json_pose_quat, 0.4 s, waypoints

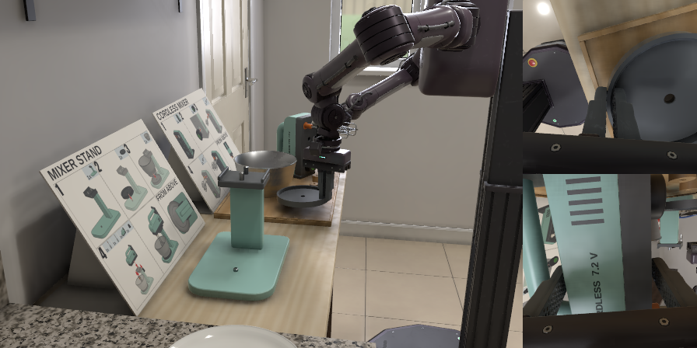R 471 -32 118, 40 90 -19, -91 41 -1, 84. L 344 276 61, 0 0 -100, 97 -25 0, 6. Base. Camera 138 1543 530, 27 -91 -31, -96 -28 0
{"right": {"position": [0.471, -0.032, 0.118], "rotation": [0.537, -0.421, 0.645, 0.344], "gripper": 0.084}, "left": {"position": [0.344, 0.276, 0.061], "rotation": [0.000, 0.789, 0.614, -0.002], "gripper": 0.006}, "base": [0.000, 0.000, 0.000]}

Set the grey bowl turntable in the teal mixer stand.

{"right": {"position": [0.451, -0.078, 0.127], "rotation": [0.538, -0.421, 0.644, 0.345]}, "left": {"position": [0.343, 0.274, 0.082], "rotation": [0.000, 0.789, 0.614, -0.001], "gripper": 0.000}}
